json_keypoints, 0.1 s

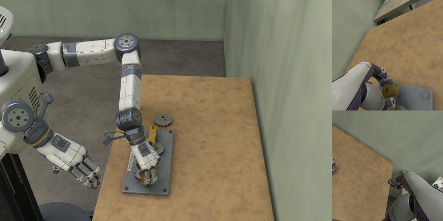R 456 -298 358, 0 0 -100, 100 0 0, 96, tips 15 -12 123, 21 106 124, 4 106 125, -13 107 122, -28 104 102. L 551 -37 67, 0 1 -100, -76 65 1, 24, tips 16 -27 124, 23 -66 125, 6 -67 125, -10 -40 59, -21 -40 53. Camera 840 -865 1105, -19 74 -64, 97 23 -1
{"right": {"points": [456.3, -298.3, 478.3, 398.3, -298.3, 358.3, 514.3, -298.3, 358.3], "thumb": [15.0, -12.0, 123.1], "index": [21.1, 105.7, 124.2], "middle": [4.0, 106.3, 125.3], "ring": [-12.5, 106.7, 121.6], "little": [-28.1, 104.4, 102.2]}, "left": {"points": [551.1, -38.8, 186.7, 534.1, -23.0, 66.9, 567.5, -51.7, 66.5], "thumb": [16.3, -27.5, 123.7], "index": [23.5, -65.9, 124.8], "middle": [5.7, -67.1, 125.1], "ring": [-9.9, -40.0, 59.0], "little": [-21.5, -40.5, 53.1]}}

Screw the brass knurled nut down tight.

{"right": {"points": [455.5, -298.3, 477.6, 397.5, -298.2, 357.6, 513.5, -298.3, 357.6]}, "left": {"points": [552.3, -36.8, 187.5, 544.5, -24.0, 67.5, 560.2, -49.1, 67.5], "thumb": [13.6, -42.3, 119.7], "index": [22.5, -59.1, 123.3], "middle": [5.5, -59.1, 122.4], "ring": [-9.9, -41.1, 56.6], "little": [-21.1, -40.6, 52.4]}}
